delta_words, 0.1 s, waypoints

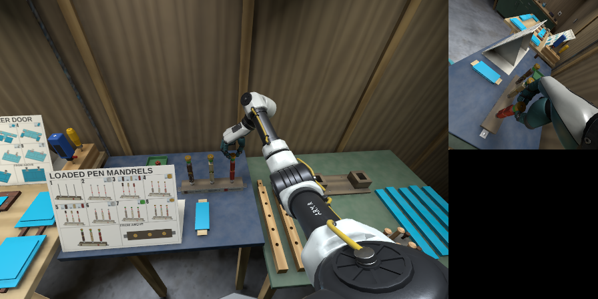R 35 552 592, 0 100 0, -99 0 -14, 17, tips 15 30 124, 24 62 125, 7 62 126, -10 40 62, -21 40 55. Base. Head -33 41. Camera 1557, 0 66 75, 100 0 0

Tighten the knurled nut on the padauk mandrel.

R down 1 near 1 cw 43 close 15t502516496i499493498m499491497r500501495l500500497 B500500500 E498500
